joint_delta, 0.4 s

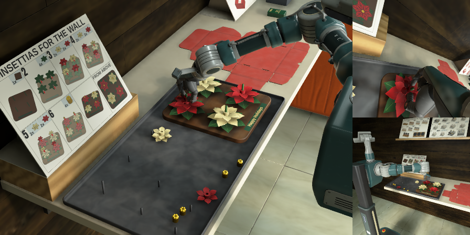R joints 93 58 -115 90 52 -56 83, 618 -358 66, 0 0 -100, 84 -54 0, 9, tips 17 29 106, 18 63 108, 7 44 64, -10 42 57, -22 41 52. Torso joints 733. Base. Camera 32 806 955, 38 -71 -60, -88 -47 -1

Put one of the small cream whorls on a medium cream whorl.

R519515508513518498456506t500497500i499504500m500499509r500499506l500500504 B500500500
